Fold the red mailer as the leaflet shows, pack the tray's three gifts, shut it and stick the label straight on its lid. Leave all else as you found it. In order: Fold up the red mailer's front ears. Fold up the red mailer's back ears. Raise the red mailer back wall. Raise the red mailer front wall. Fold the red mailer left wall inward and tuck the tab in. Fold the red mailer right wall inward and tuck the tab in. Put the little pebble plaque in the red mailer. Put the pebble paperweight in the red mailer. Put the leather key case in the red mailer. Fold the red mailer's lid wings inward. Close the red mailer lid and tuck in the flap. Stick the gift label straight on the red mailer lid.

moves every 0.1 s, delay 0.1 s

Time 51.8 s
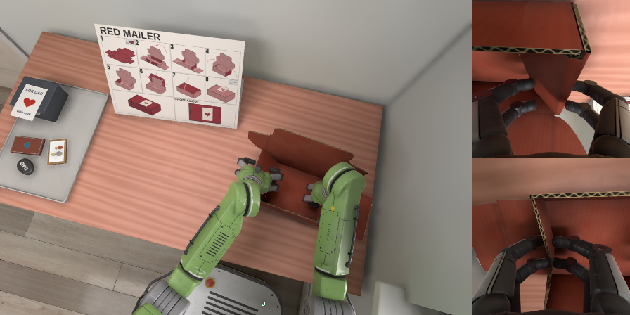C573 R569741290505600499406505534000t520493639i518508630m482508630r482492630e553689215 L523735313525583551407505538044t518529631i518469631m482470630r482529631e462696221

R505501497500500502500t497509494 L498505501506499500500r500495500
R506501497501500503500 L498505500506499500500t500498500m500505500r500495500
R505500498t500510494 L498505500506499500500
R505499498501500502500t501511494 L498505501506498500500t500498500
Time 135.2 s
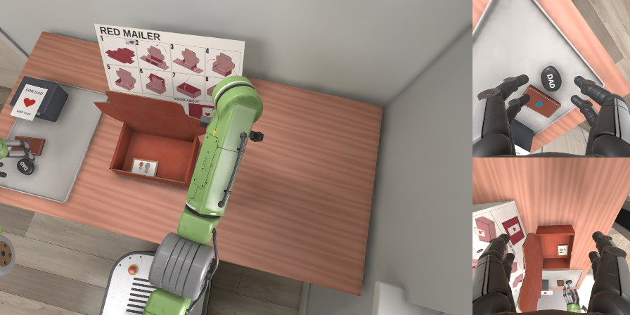C573 R490689319478597505480501402126t518425647i518574647m482574647r482426647e479650245 L335732316500600500413500450070t518543647i518457647m482456647r482542647e359690246

L500515499t500495500i500505500m500505500r500495500
L500514499t500495500i500505500m500505500r500495500
L500513499t500495500i500505500m500505500r500495500
L500512499t500495500i500505500m500505500r500495500
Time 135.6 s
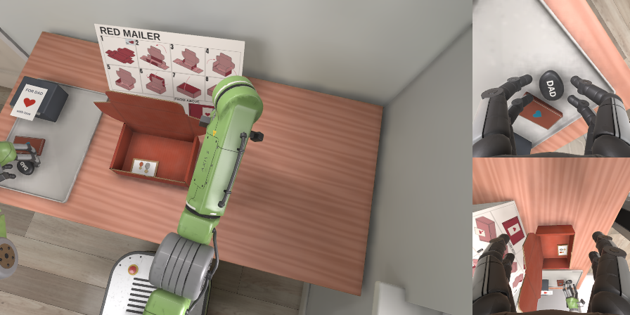C573 R490689319478597505480501402126t518425647i518574647m482574647r482426647e479650245 L335739316500600500413500450059t518537647i518463647m482462647r482536647e359692245

L500507499t500495500i500505500m500505500r500495500
Lt500495500i500505500m500505500r500495500
Lt500495500i500505500m500505500r500495500
Lt500495500i500505500m500505500r500495500
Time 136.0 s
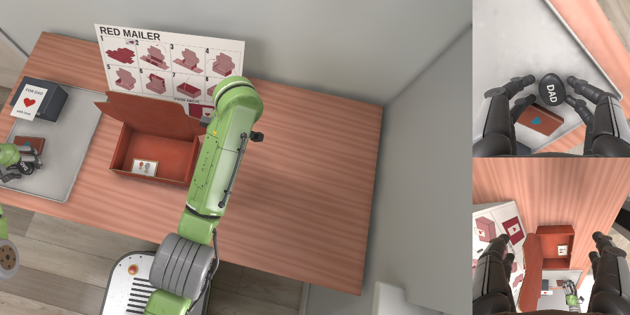C573 R490689319478597505480501402126t518425647i518574647m482574647r482426647e479650245 L336742317500600500413500450048t518531647i518467647m482467647r482531647e359693244

Lt500495500i500505500m500506500r500495500
Lt500495500i500505500r500495500
Lt500495500i500506500m500506500r500495500
Lt500495500m500506500r500495500
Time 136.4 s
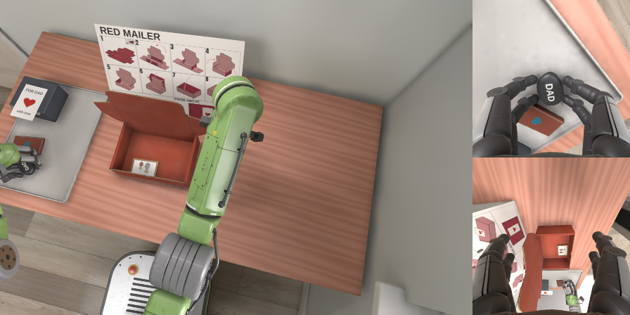C573 R490689319478597505480501402126t518425647i518574647m482574647r482426647e479650245 L336742317500600500413500450038t518525647i518470647m482472647r482527647e359693244

Lt500495500i500501500m500501500r500499500
Lt500497499i500506498m500505498r500494498
Lt500493497i500513496m500512496r500488496
Lt500490496i500519494m500519494r500482494
